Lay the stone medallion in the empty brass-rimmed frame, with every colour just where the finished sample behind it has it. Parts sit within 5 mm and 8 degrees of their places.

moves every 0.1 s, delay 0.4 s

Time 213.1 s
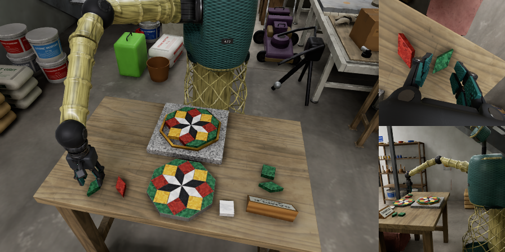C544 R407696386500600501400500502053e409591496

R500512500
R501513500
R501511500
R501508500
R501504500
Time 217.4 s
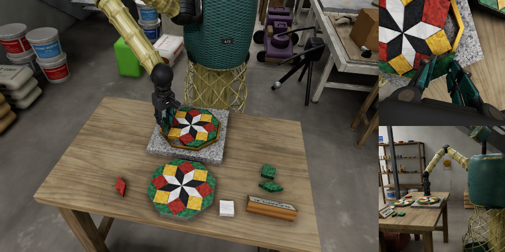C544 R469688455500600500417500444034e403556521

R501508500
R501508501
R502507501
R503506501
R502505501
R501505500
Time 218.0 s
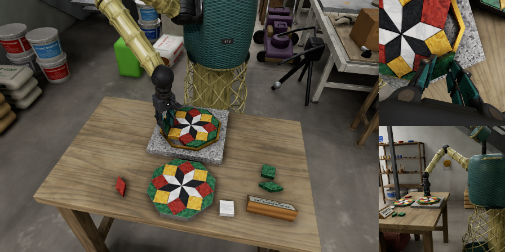C544 R470691454500600501417500445034e403557520

R500503500
R501501500500500500510
R501500501500500500506
hold
hold
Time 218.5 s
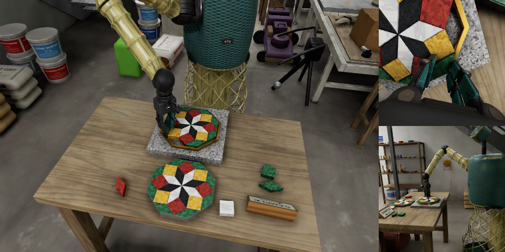C544 R470694455500600500417500445034e404558518

hold
hold
R505492497
R511486492
R523485485500499500500
R533487478500497500503
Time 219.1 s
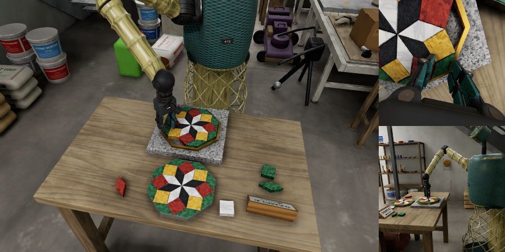C544 R470695455500600501417500444040e404559517

R540490473500496500500
R543493471500496500500
R544495470499496500500e538501471
R544496470499496500500e538502473
R544497471500495500500e536506474
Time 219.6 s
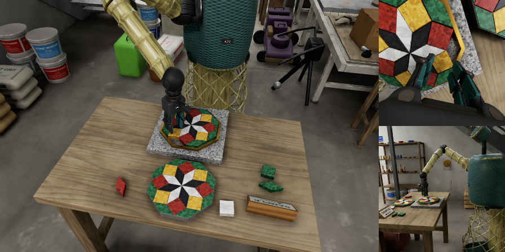C544 R482688447500600501418500442043e411556513

R544498471500495499500
R544498470499495499500
R543499470499495500500
R544500470499495500500
R544500471499494499500
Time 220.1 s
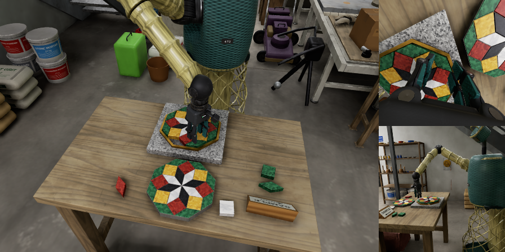C544 R506686431499600501424500435043e432558497

R544500471499494499500
R543501470499495500500
R543502470499495500500e542517483
R544502470499495500500
R544502470499496500500
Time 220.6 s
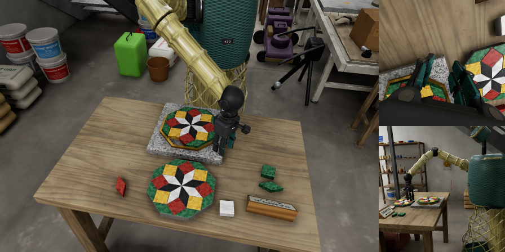C544 R531685415500600501431500428043e452566484

R543503470499496500500
R542504471499496499500
R539505473499497499500
R528512481499498500500
R515519489
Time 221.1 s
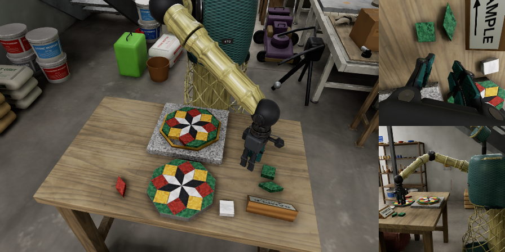C544 R555686398499600501437500422043e475577475

R505519495
R500514499
R499507500
R499502500
hold
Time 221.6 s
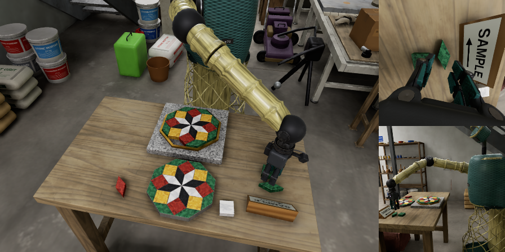C544 R571693388499600501441501419043e494592470

hold
hold
hold
R500504500
R500509500
R500513500
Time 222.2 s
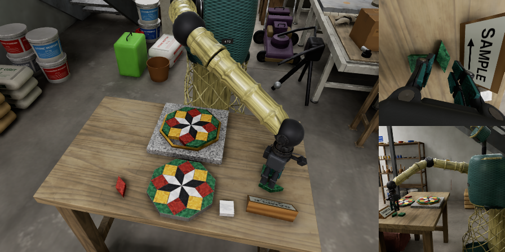C544 R570696388500600500441500419043e494594469

R500515500e504506499
R501513500
R501509500
R500505500
R499502500
hold
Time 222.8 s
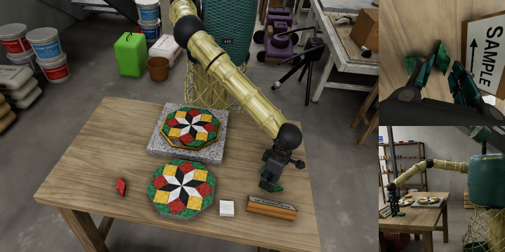C544 R570701388500600500441500419043e495597469

R500500501500501500481
hold
hold
hold
hold
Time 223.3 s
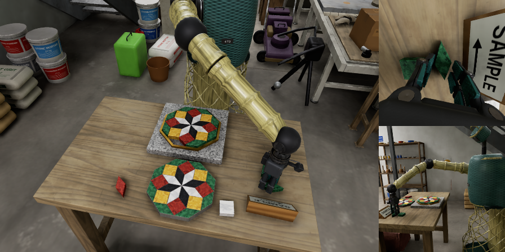C544 R570704388500600500441500419043e496598469

hold
R500489500
R500477500
R500462500
R499455502
R487459508500501500500
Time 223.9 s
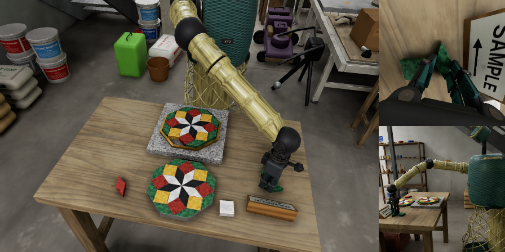C544 R570704388500600501440500420034e496598469

R473470516500502500500
R461482521500503500500e460468511
R454492526501504500500e456471513
R452498528501505500500e454475514
R451499528501505500500e455478515
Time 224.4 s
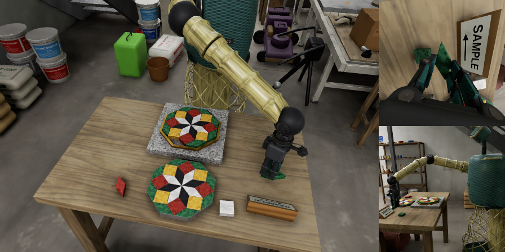C544 R566684390499600500439499420034e490586471

R451500528501506500500
R451501528501506500500
R452502528501506500500
R451503528501506500500
R451503528501506501500
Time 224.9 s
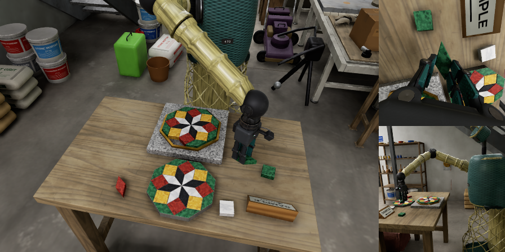C544 R541681404500600499433499426034e466570479

R452503528501506501500
R452504528501506500500e463489524
R452505528501506500500e464491524
R453505528501506501500
R455507526500505501500
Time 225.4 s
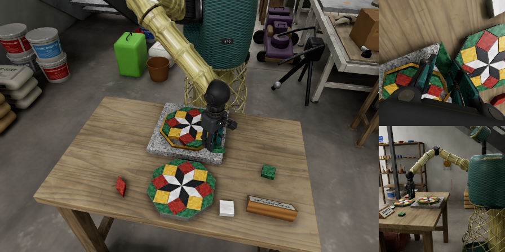C544 R514682419500600500425500434034e442563489

R461508523500504500500
R468507519501503500500
R477506513
R486505509
R494503505
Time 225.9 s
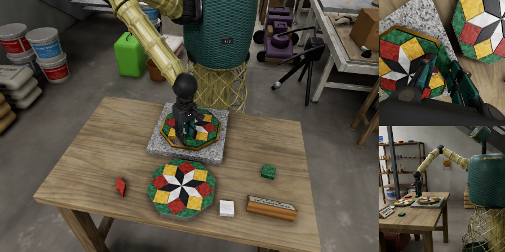C544 R489685434500600500419500442034e422558503

hold
hold
hold
hold
R501503500
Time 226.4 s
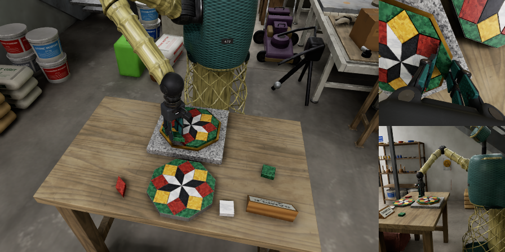C544 R479688439500600500417500444034e413559509

R502506501
R502508501
R501508501
R501507502
R503506502
R503505502
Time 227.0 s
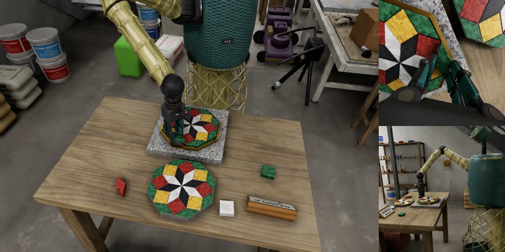C544 R480690439500600501417500444034e413560508

R501505501
hold
R500502500500499500510
R500500500500500500506
hold
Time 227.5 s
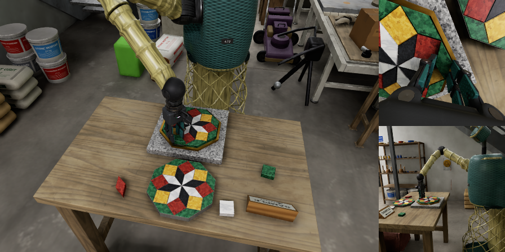C544 R481694440500600500417500444034e414561506

hold
hold
R501500500
hold
hold
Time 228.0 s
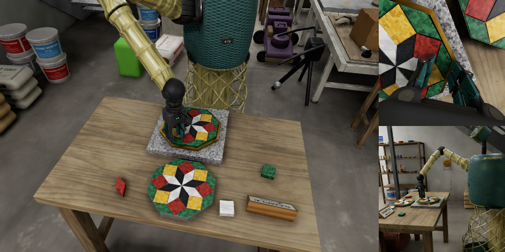C544 R480695440500600501417500444040e414562506

hold
R497492504
R494483508
R488476516
R482473524500499500540
R477471529500500500540
R474472533500500500540e472487544
R473473535500500500540e472491546
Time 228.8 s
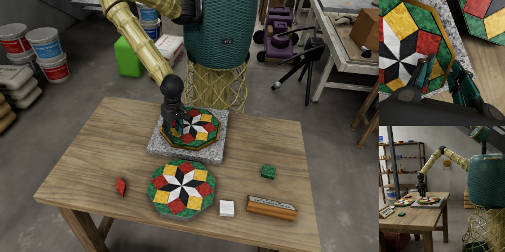C544 R478690442500600500417500444040e412560509

R473475535501500501540e469496547
R473478535501500501540e469501548
R473482534501500500540e471505547
R476487531501500500540e475507542
R480492526501500501529e481508533
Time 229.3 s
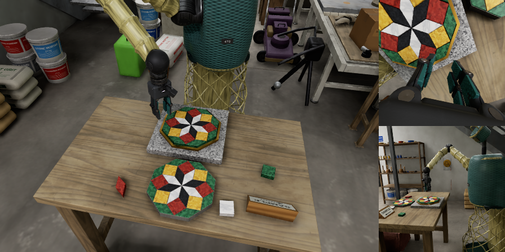C544 R465675459500600499418500443040e397554531

R486498519
R491501512
R495501506
hold
R501499500
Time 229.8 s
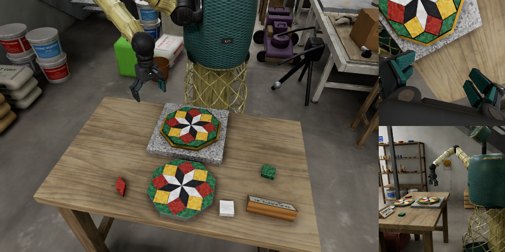C544 R451668476501600499418500443112e381557556

hold
hold
hold
hold
hold
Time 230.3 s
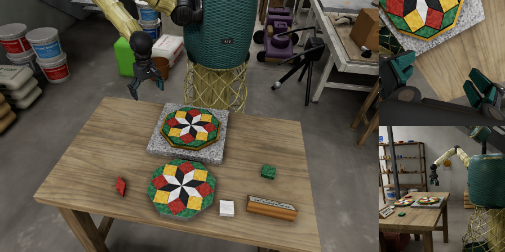C544 R449668478500600500418500443112e378559560

hold
hold
hold
hold
hold
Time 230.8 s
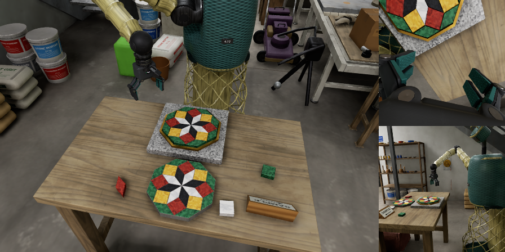C544 R449668478500600500418500443112e379559560

hold
hold
hold
hold
hold
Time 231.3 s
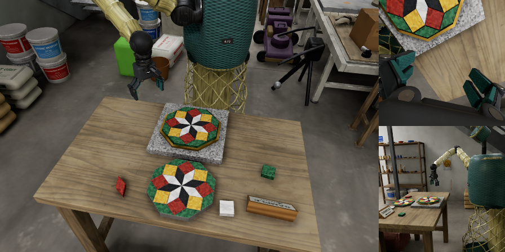C544 R449668478500600500418500443112e379559560

done
